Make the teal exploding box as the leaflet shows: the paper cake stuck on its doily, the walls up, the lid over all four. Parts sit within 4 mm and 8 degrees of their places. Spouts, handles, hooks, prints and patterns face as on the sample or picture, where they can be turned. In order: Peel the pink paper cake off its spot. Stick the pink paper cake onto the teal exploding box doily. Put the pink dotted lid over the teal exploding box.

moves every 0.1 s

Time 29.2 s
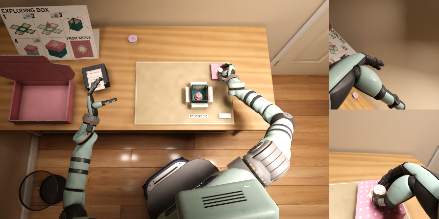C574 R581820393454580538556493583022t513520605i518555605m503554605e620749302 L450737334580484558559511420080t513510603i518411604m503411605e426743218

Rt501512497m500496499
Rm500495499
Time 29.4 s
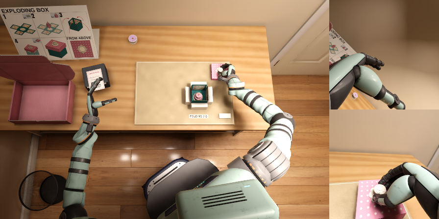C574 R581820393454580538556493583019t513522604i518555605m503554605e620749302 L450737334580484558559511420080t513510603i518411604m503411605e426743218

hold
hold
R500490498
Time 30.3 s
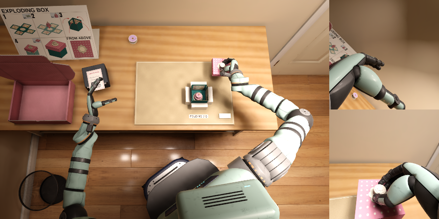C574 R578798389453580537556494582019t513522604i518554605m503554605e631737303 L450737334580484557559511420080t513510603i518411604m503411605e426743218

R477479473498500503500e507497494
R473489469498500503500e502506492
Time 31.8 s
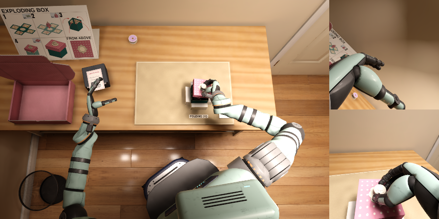C574 R554797361446578531556506583019t513522604i518554605m503553605e628749292 L450737334580484558559511420080t513510603i518411604m503411605e426743218

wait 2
R501499499
hold
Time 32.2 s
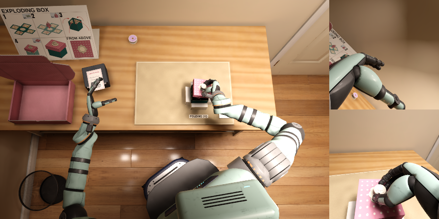C574 R554797361446578531556506583019t513522604i518554605m503553605e628749292 L450737334580484558559511420080t513510603i518411604m503411605e426743218

R500499498
hold
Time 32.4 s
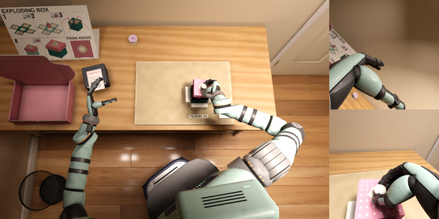C574 R554797361446578531556506583019t513522604i518554605m503553605e628749292 L450737334580484558559511420080t513510603i518411604m503411605e426743218

hold
hold
R500499499499499499500
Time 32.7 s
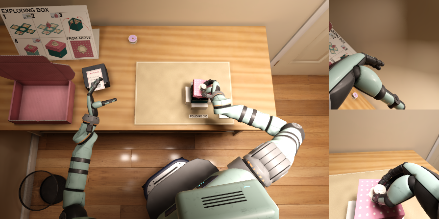C574 R554798361446578531556506583019t513522604i518554605m503553605e628749292 L450737334580484558559511420080t513510603i518411604m503411605e426743218

R499501499497497498500
R499503499496496497500
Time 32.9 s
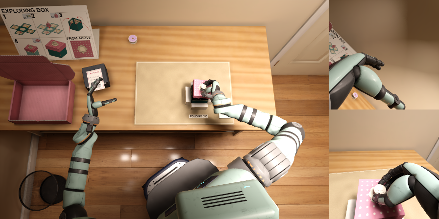C574 R554798361447580528554507584019t513522604i518554605m503553605e628748293 L450737334580484558559511420080t513510603i518411604m503411605e426743218

R499503498497496497500
R498502497498498499500
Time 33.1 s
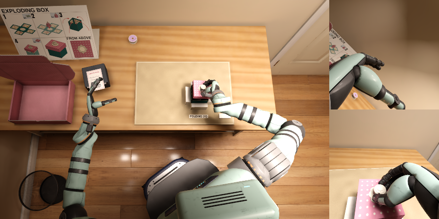C574 R553799360448582525552508585019t513522604i518554605m503553605e628747295 L450737334580484558559511420080t513510603i518411604m503411605e426743218

R497502496
R497501495
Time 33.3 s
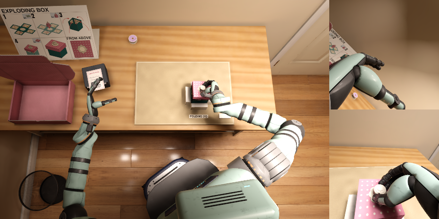C574 R553800360448582524552508585019t513522604i518554605m503553605e628748294 L450737334580484558559511420080t513510603i518411604m503411605e426743218

R496500495
R496499495
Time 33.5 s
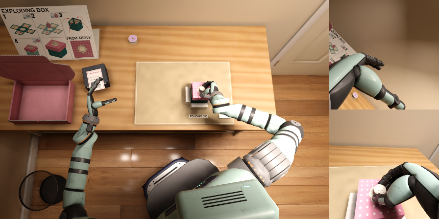C574 R552801359448582524552508585019t513522604i518554605m503554605e627749294 L450737334580484558559511420080t513510603i518411604m503411605e426743218

R497499495501500499500
R497499496502500497500
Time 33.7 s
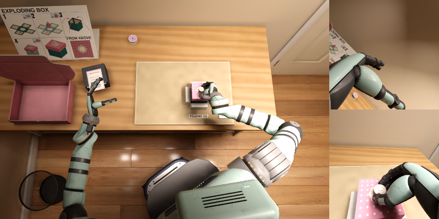C574 R551801358448582524552508585019t513522604i518554605m503554605e626749293 L450737334580484558559511420080t513510603i518411604m503411605e426743218

R497500497504500496500
R497502496506500495500
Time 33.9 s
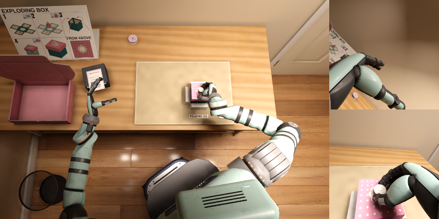C574 R551801358450583526552505585019t513522604i518554605m503554605e625751293 L450737334580484558559511420080t513510603i518411604m503411605e426743218

R498503496506500494500
R499503497505500495500
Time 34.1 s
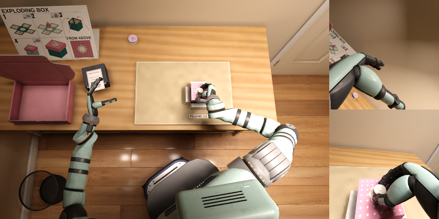C574 R550802357455584530552497585019t513522604i518554605m503554605e624753292 L450737334580484558559511420080t513510603i518411604m503411605e426743218

R500502499504500496500
R501503500
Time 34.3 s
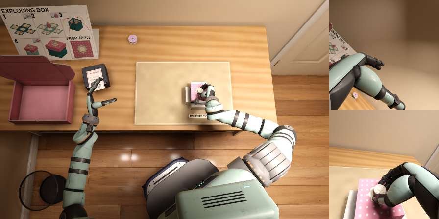C574 R550803357457584533552493585019t513522604i518554605m503554605e623754291 L450737334580484558559511420080t513510603i518411604m503411605e426743218

R502503501
R502503501
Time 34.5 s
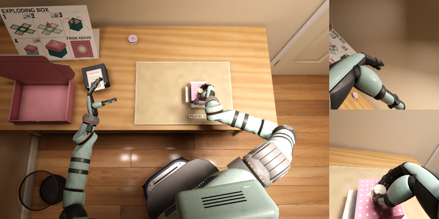C574 R550804357458584533552492585019t513522604i518554605m503554605e622754291 L449737334580484558559511420080t513510603i518411604m503411605e426743218

R501504500
R500504499
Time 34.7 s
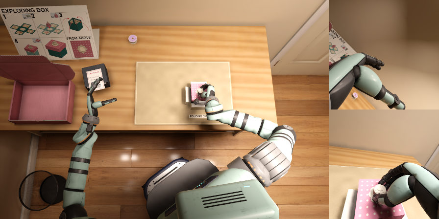C574 R551805358458584533552492585020t513522604i518554605m503554605e622754291 L450737334580484558559511420080t513510603i518411604m503411605e426743218

R500504498
R501504498
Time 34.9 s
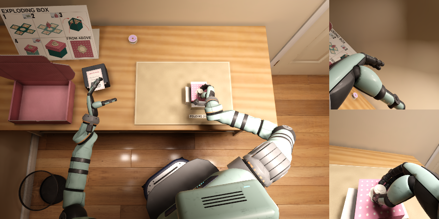C574 R551806358458584533552493585020t513522604i518554605m503554605e622755291 L450737334580484558559511420080t513510603i518411604m503411605e426743218

R501504499
R500503499t499510497i499495499m501497499
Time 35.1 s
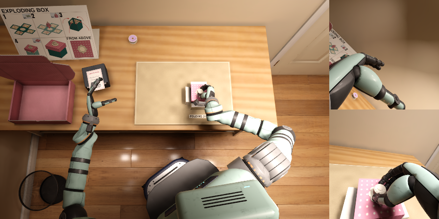C574 R551807358458584533552492585019t514522604i518555605m503553605e622755290 L449736334580484558559511420080t513510603i518411604m503411605e426743218

Rt498512497i499494499
R500499500t498513496i499492498m501496499
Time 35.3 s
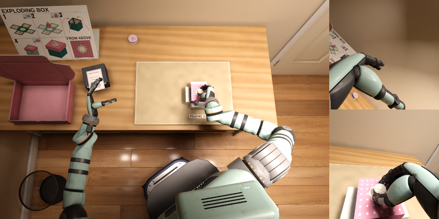C574 R551807357458584533552492585019t514523604i518555605m503554605e622755290 L449736334580484557559511420080t513510603i518411604m503411605e426743218

hold
hold
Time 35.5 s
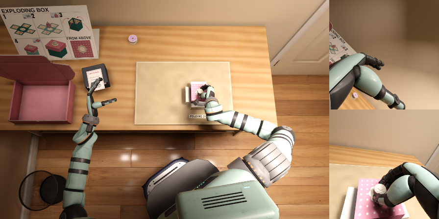C574 R551807358458584533552492585019t513523604i517555605m504554605e622755291 L449737334580484558559511420080t513510603i518411604m503411605e426743218

R501499499m500495499
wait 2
R500499499t499507498i500496499m500497499
Rt500501500i500499500m501500500
R500498499t500499500i500501500m500501500
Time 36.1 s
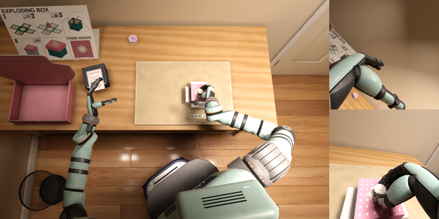C574 R551807358458584533552493585020t513522604i518555605m503554605e622755290 L449737334580484558559511420080t513510603i518411604m503411605e426743218

R500497499t500499500i500502500m500502500
R500493499t500498500i500502500m500502500
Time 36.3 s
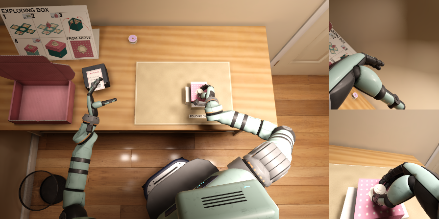C574 R551807358458584533552493585023t513521604i518557605m503555605e622755290 L450737334580484558559511420080t513510603i518411604m503411605e426743218

R500486499t500498500i500503500m500503500
R500479498t500492500i500508500m500509500
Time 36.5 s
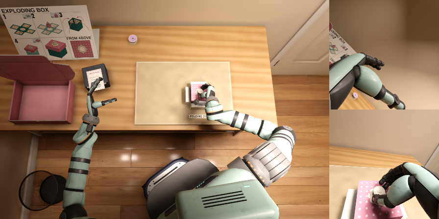C574 R551804358458584533552493585025t513520604i518558605m504556605e622754290 L450737334580484558559511420080t513510603i518411604m503411605e426743218

R499473495t500491500i500510500m500512500
R498469486e506497497
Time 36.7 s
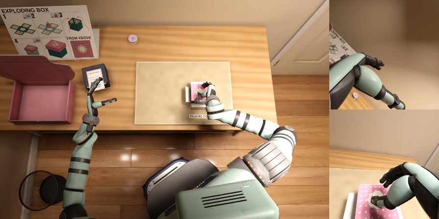C574 R551798357458584533552493585037t513515604i518564605m503563606e623754290 L450737334580484557559511420080t513510603i518411604m503411605e426743218

R496470475e505500491
R493477466e501507482
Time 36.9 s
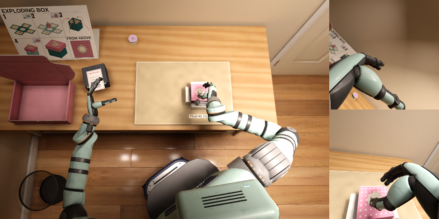C574 R550792352458584533552493585044t513512604i518567605m504568606e625754288 L450737334580484557559511420080t513510603i518411604m503411605e426743218

R491484460e498511477
R492489463e496511479
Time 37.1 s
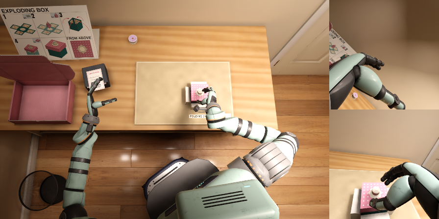C574 R548788343458584533552492585044t513511604i518568605m504568605e624756283 L450737334580484557559511420080t513510603i518411604m503411605e426743218

R494492470e497508482
R496494478
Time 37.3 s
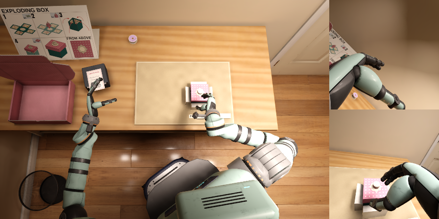C574 R547787338458584533552492585045t513511604i518568605m504568605e624758279 L450737334580484557559511420080t513510603i518411604m503411605e426743218

R497495486
R499498493
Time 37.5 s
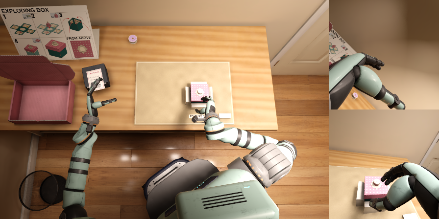C574 R546786333458584533552492585045t513511604i518568605m504568605e623759276 L449737334580484557559511420080t513510603i518411604m503411605e427742218

R500499497
hold
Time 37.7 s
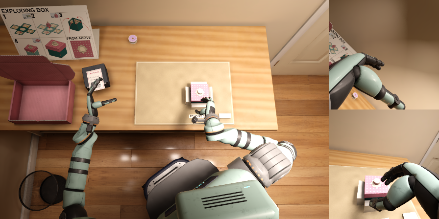C574 R546786333458584533552492585045t513511604i518568605m504568605e623759276 L449737334580484558559511420080t513510603i518411604m503411605e427743218

hold
hold
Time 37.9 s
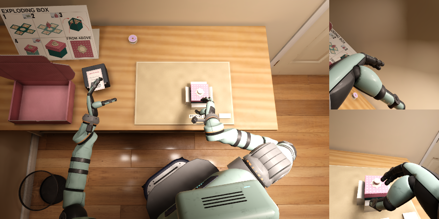C574 R546786333458584533552493585045t513511604i518568605m504568605e623759276 L449737334580484558559511420080t513510603i518411604m503411605e427743218

hold
hold
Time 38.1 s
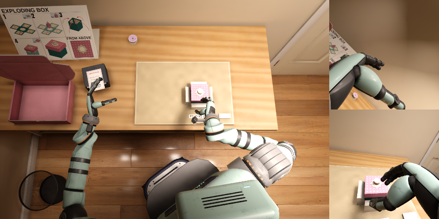C574 R546786333458584533552493585045t513511604i518568605m504568605e623759276 L449737334580484558559511420080t513510603i518411604m503411605e426743218

hold
hold
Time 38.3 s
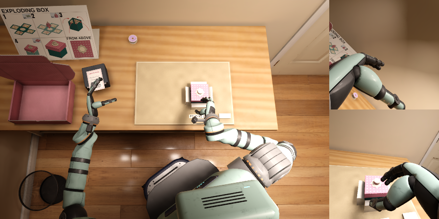C574 R546786333458584533552493585045t513511604i518568605m504568605e623759276 L449737334580484558559511420080t513510603i518411604m503411605e427743218

done
